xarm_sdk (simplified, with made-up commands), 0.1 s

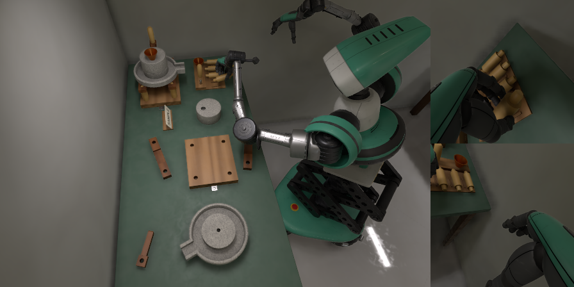R 557 -215 236, 0 0 -100, 100 0 0, 96, tips 15 -12 123, 21 106 124, 4 106 125, -13 107 122, -28 104 102. L 701 42 84, 13 13 -98, -75 66 -1, 23, tips 16 -30 123, 21 -68 125, 4 -68 125, -12 -62 121, -28 -66 109. Base. Camera 89 850 976, 36 -43 -83, -77 -64 0
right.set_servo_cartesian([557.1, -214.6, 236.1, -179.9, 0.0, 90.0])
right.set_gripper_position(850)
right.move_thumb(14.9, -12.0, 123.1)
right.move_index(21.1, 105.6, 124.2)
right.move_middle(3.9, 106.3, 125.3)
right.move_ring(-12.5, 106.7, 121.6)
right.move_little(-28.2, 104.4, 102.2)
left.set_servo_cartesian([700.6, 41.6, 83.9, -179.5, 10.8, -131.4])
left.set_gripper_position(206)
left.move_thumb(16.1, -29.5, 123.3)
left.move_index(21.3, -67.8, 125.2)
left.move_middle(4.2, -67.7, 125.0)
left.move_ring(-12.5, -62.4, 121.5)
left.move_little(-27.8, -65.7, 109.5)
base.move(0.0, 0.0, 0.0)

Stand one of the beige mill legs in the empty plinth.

right.set_servo_cartesian([557.2, -214.6, 236.0, -179.9, 0.0, 90.0])
left.set_servo_cartesian([660.3, 41.2, 95.2, -179.5, 1.4, -128.3])
left.set_gripper_position(69)
left.move_thumb(19.6, -67.0, 104.9)
left.move_index(20.3, -44.3, 116.3)
left.move_middle(4.4, -55.3, 120.5)
left.move_ring(-11.8, -60.0, 120.7)
left.move_little(-27.6, -65.9, 109.5)
